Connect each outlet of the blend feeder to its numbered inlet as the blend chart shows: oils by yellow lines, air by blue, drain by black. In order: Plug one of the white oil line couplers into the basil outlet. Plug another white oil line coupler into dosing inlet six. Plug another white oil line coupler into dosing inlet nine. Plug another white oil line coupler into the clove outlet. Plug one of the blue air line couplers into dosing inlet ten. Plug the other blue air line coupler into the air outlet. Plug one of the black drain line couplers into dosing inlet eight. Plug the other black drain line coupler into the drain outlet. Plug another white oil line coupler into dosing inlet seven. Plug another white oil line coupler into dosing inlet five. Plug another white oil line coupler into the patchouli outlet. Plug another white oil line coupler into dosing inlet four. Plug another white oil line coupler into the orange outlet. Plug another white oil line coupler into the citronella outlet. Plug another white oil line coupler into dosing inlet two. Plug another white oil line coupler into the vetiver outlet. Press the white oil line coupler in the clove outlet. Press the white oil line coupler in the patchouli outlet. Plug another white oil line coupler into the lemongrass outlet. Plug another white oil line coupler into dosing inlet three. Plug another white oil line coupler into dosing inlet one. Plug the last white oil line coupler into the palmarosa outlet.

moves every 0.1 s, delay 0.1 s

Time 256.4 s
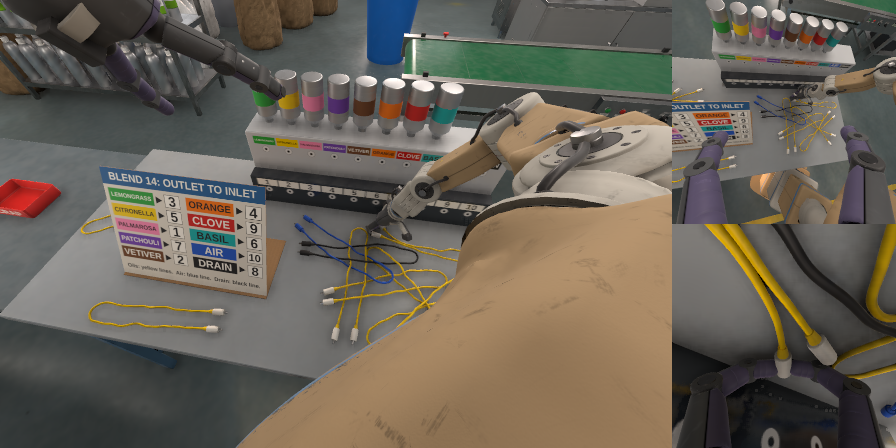C553 R533679387481591536412500453009t500487627i500513629e572566346 L465540324533582548594475478126t500575646i500426647e427488232 E455552

R500498498
hold
R500498499
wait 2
Rt500508496i500484491
Rt500501500i500499500
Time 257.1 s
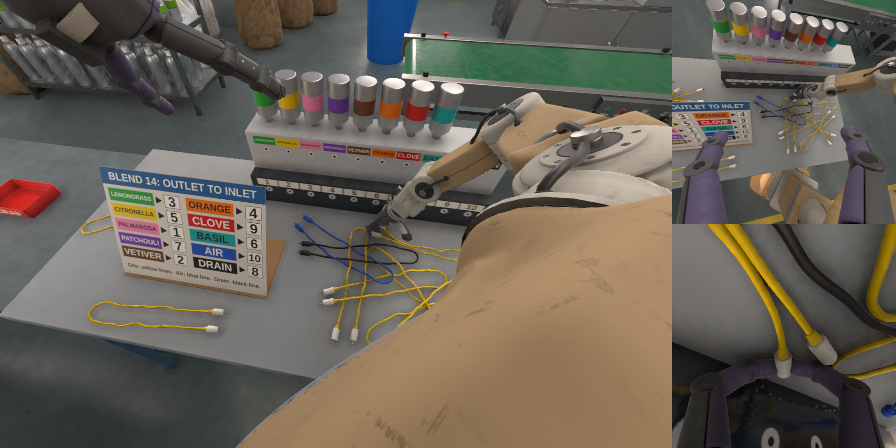C553 R533679387481591536412500453009t500487627i500512629e572566346 L465540324533581548594475478126t500575646i500426647e427488232 E455552

Rt500498500i500502500
Rt500498500
Rt500499499
hold
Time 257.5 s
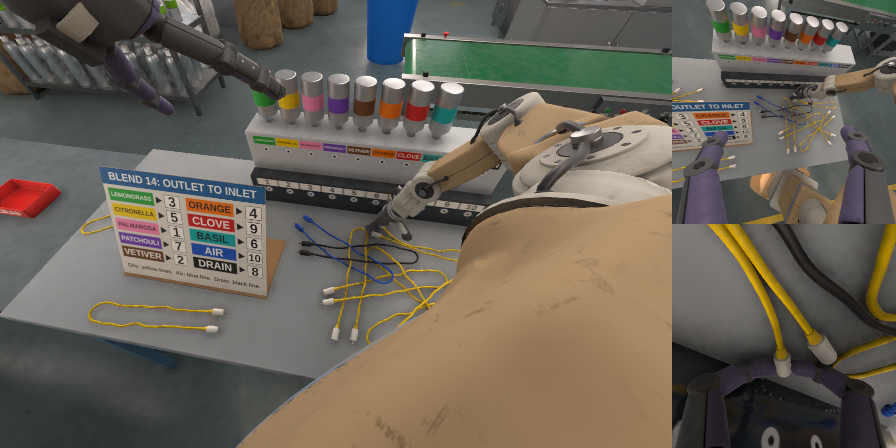C553 R533679387481591536412500453014t500484628i500515630e572566346 L465540324533581548594475478126t500575646i500426647e427488232 E455552

R501499497t500500499
R502500494 L500499497
R503500493t500505500i500493497
Rt500509498i500487494
